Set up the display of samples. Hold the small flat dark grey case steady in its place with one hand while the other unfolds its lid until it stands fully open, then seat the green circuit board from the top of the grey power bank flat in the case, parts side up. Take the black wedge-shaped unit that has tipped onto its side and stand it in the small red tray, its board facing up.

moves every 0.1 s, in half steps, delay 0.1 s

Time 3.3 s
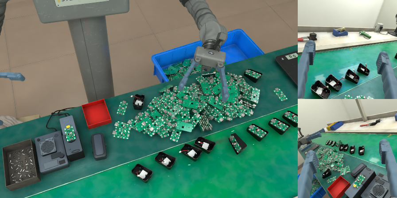C555 R410660366596507471471528409124e345696458 L548670381476507403403495524124e552683525

hold
Re476486507
Re439462514
Re406438517
Re394422516
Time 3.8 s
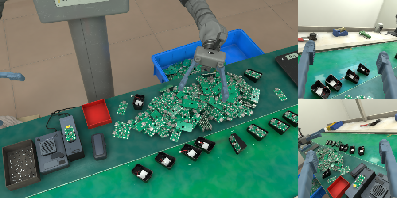C555 R410660366596507471471528409124e341694459 L548670381476507403403495524124e552683525

Re392410512
Re398404505
Re406400498
Re414396492
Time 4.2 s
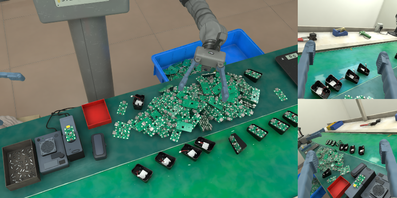C555 R410660366596507472471528408124e323680461 L548670381476507403403495524124e552683525

Re423396486
Re433396480
Re442400476
Re451402474
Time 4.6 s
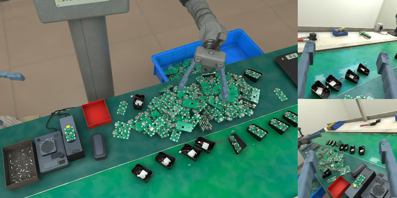C555 R410660366596507472471528408124e309662459 L548670381476507403403495524124e552683525

Re459408472
Re466412469
R504502499501502502460e473418467 L496502499500502500481
R528518494506510510460e479424456 L471508493503510497500
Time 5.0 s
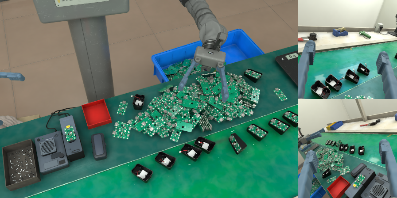C555 R410660366596507471471528409124e302646454 L548670381476507403403495524124e552683525

R553536492510518519460 L444514487505520495500
R568546491513522526460 L428518481506526493500
R570548492512524527463 L426520483506526493500
R559540493511520523500 L438518485506522493500
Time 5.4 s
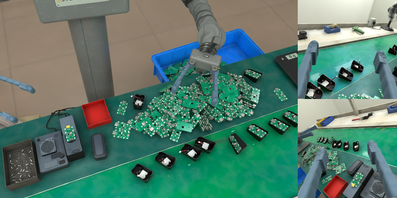C555 R418666365591519463459529413076e299634445 L539672379466510406406497534105e556682522

R543528494508516516500 L455512490503516495500
R524518495506510512500 L470508495503512497500
R512514494504508509500 L480506497502508499500
R509512496503506507500 L484506496502506499500
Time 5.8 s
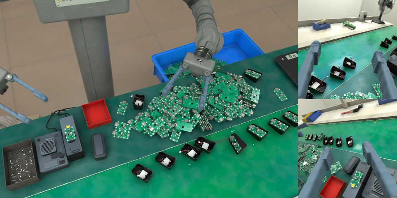C555 R425670364585529457449528419061e300625431 L531675377458513410409499542105e560681518

R509512496503506507500 L484506496500506498500
R513512497503506507500 L484506496500506498500
R515512499503506507500e508510481 L484504496500506498500
R515512499503504507500 L484504496502506499500
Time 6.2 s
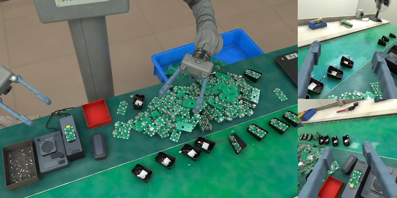C555 R427672363583533454445528421061e301625428 L529676377455514412411499545105e561681517

R515512499503504507500 L482506496502506499500
R515514499504504507500 L482506496502508499500
R530528497507512514500 L465512492503514497500
R549544491511520521500 L444520487504520493500
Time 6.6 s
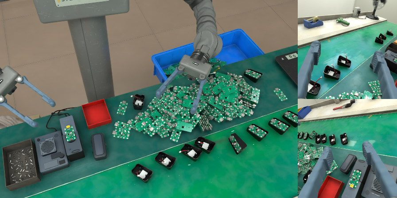C555 R430675363580537452442527423061e303628425 L526676376452515414413500549105e562681515

R568560491516524528500 L426530483506526491500
R574564493517526533500 L418532481506530491500
R573566496517528535500 L418536481508532492500
R571564494517528535500 L418536483509532490500
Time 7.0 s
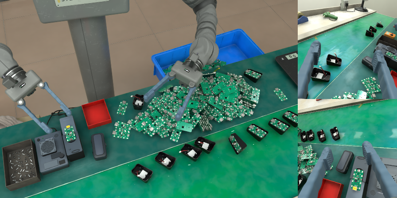C555 R441684361566552446428523434061e313646414 L514681373441520422421502561105e566681507

R570564492515528534500 L420538483509532490500
R568566491515528534500 L420540483507532489500
R568568491515530534500 L420542483506532491500
R565566493515530534500 L420542483506532491500e489514417
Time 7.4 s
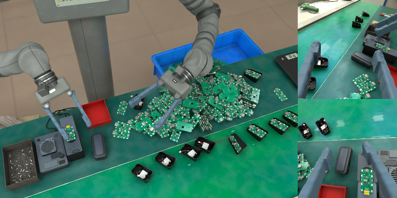C555 R453695360546568443415514449061e338667399 L500688370429527435434503575105e568682494

R555556492515530534500 L422542484509532490500e485514414
R540542497515528534500 L422544484509532490500e483512414
R521526499515528534500 L424546484509532490500
R506512499515528534500 L424546484509532490500
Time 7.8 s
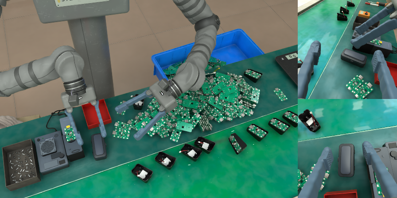C555 R461705359522580444406501465061e365678393 L486695367420533451449503586105e566684479

R496504501517528535500e612514497 L426546485506532491500
R496500501517528535500e595478471 L426548485506530491500
R498498501515528532500e574416421 L427550485507530489500
R498498500513526532500e560366393 L429550486507530489500
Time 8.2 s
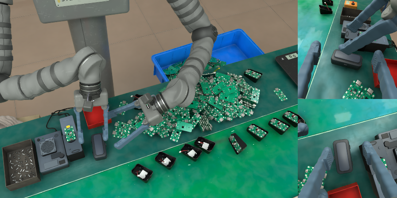C555 R461706359496587451403485480061e384681392 L474703364414539468465502594105e561685465

R492498498511522525500e539376411 L447536488506522491500
R490498498 L470520495
hold
L498502501500502500500
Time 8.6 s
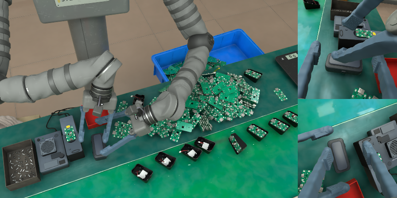C555 R461705359480588456404473489061e392662377 L466709363412544479477500597105e556685453

hold
R498500500500500500500
hold
hold
R505522503e504514509
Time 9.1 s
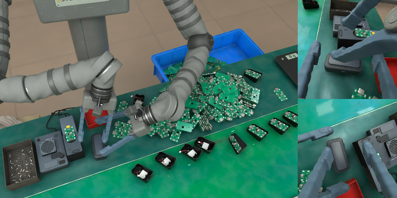C555 R461706359479588457404473490061e392661377 L465709363412544480478500597105e556685452

R509542504e508530518 L500506500
R513558505e511538525 L500530498
R514562503e511536525 L502558499500498498500
R514566503e510530521 L502566499
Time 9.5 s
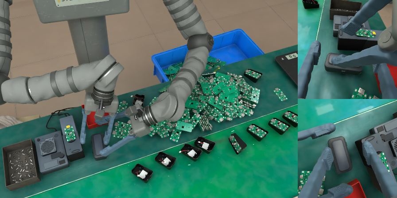C555 R462711360479588457404472490061e393665379 L465710363412544480478500597105e556685453

R512566503e507522516 L502558500
R508558502 L500540500500500500500
R504544501 L500526500
R502526500 L500514500
